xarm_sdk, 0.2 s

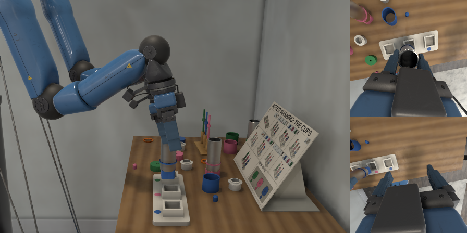R 524 -353 291, 24 -7 -97, -1 -100 7, 94. L 524 -98 211, 27 -11 -96, -36 -93 1, 51. Base. Camera 474 -1198 586, 6 96 -27, 100 -5 3
right.set_servo_cartesian([523.7, -353.0, 291.4, 175.6, -13.7, 0.5])
right.set_gripper_position(850)
left.set_servo_cartesian([523.5, -98.0, 211.3, 179.6, -17.2, -20.8])
left.set_gripper_position(465)
base.move(0.0, 0.0, 0.0)

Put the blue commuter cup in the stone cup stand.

right.set_servo_cartesian([523.7, -352.7, 291.3, 175.6, -13.7, 0.4])
left.set_servo_cartesian([528.2, -149.2, 213.9, 179.6, -17.2, -21.8])
left.set_gripper_position(362)
